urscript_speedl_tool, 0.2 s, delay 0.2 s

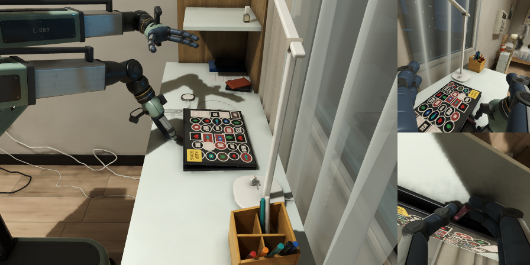R -82 581 833, 47 88 -3, -42 25 87, 18, tips 0 -19 146, 12 15 146, -12 17 147. L -71 323 945, 55 7 -83, -84 -2 -55, 126, tips 0 75 145, 12 -74 147, -12 -74 147. Camera 605, 1 57 82, 100 -1 0

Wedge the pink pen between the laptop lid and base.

speedl(in_tool([0.040, -0.003, -0.191, 0.00, 0.00, 0.00]), a=5) # right
rq_move(149) # right
set_thumb([0.000, -0.010, 0.000]) # right
set_index([0.000, -0.015, -0.001]) # right
set_middle([0.000, 0.010, 0.000]) # right
speedl(in_tool([0.000, 0.000, 0.000, 0.00, 0.00, 0.00]), a=5) # left
rq_move(0) # left
set_thumb([0.000, 0.000, 0.000]) # left
set_index([0.000, 0.000, 0.000]) # left
set_middle([0.000, 0.000, 0.000]) # left
